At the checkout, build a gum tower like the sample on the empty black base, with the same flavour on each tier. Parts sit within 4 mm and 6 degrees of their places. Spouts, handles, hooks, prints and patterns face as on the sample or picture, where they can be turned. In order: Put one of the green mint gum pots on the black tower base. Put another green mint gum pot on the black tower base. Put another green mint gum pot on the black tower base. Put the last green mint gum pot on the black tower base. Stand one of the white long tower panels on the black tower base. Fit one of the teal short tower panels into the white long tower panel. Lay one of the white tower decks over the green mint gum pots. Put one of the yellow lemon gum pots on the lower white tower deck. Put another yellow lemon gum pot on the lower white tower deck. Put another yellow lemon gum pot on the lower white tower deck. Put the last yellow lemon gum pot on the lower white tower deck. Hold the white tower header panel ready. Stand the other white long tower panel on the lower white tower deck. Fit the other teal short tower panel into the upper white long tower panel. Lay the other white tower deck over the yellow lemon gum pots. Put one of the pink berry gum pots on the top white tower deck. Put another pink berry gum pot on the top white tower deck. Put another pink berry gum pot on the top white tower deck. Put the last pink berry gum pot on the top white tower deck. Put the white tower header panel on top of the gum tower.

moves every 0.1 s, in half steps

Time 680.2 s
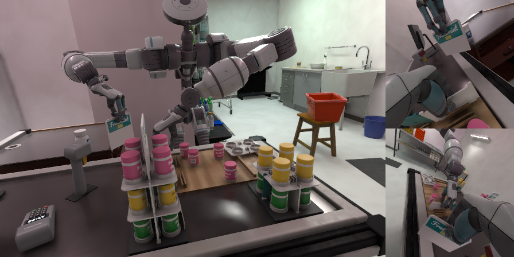C518 R411563493507600498588493453000t521548653i530567654m506567654e321495596 L465596474498600500598501521009t521457654i530428655m506427655e594496496

Lt500494500i500506500m500506500
Lt500494500i500506500m500506500
Lt500495500i500506500m500506500
Lt500497499i500502499m500501499
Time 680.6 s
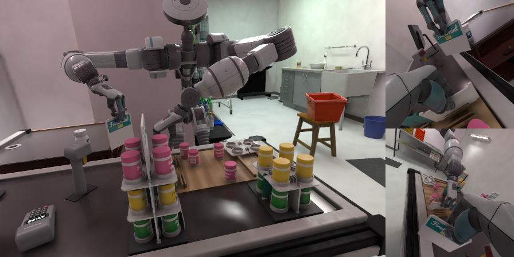C518 R411563493507600498588493453000t521548653i530567654m506567654e321495596 L465595474498600500598501521001t521454654i530432656m506432655e594496496

Lt501492497i499504498m500501498
Lt501487495i499506497m500502498
Li499507497m501503498
L500498500t501488496i500509497m501505498
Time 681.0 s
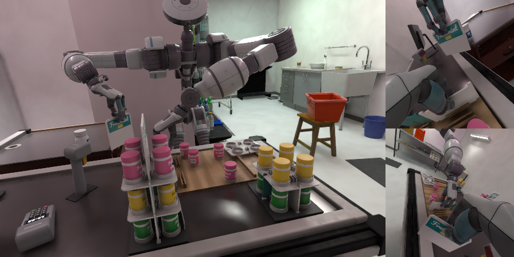C518 R411563493507600498588493453000t521548653i530567654m506567654e321495596 L465596474498600500598501521000t521452653i529432655m506432654e594496496

L500488500e503486501
L502472499e504476503
L508448494e515462508
L520430486e523456515
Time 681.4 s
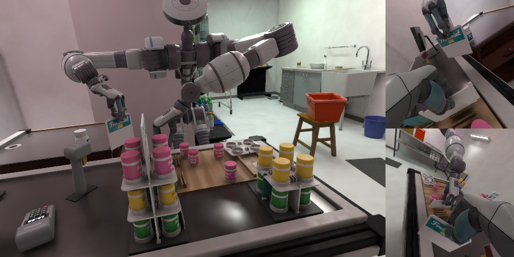C518 R411563493507600498588493453000t521548653i530567654m506567654e321495597 L467588473498600500598502521000t522452653i530433655m506432655e595492497

L547422470501502502500e547460528
L573422450
L595436439
L600440432499500503500
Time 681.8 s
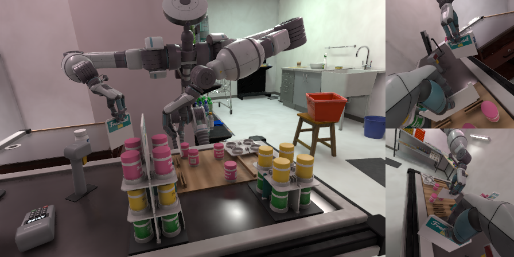C518 R411563493507600498588493453000t521548653i530567654m506567654e321495597 L482573463497600500598503520000t522452653i530433655m506432655e608486504

L604450430e570516546
L603454428500502500500e562514543
L603454428500502500500e550514538
L603458428e541510533
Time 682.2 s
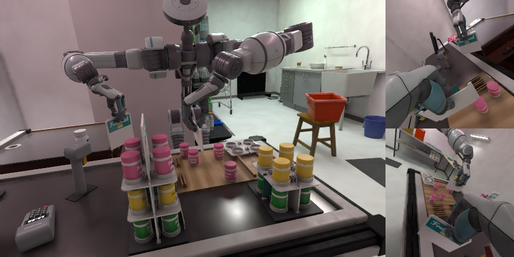C518 R411563493507600498588493453000t521548653i530567654m506567654e321495597 L504564449496600500598504519000t521452653i530433655m506432655e621490513

L605458427500500500500e535510529
L605456427e528508524
L605458429500502500500e520506517
L605456429500502500500e513502512
